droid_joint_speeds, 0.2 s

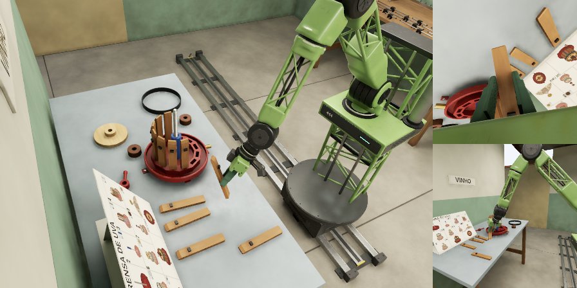R joints -5 39 117 65 -12 -14, 871 34 911, 48 -14 -87, 68 69 27, 29. Torso joints 638. Base. Camera 1349 596 1819, -44 -57 -70, -83 56 7

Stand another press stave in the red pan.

[0.00, 0.01, 0.01, 0.43, -0.45, -0.31, 0.86, 0.000, 0.000, 0.000, 0.00]
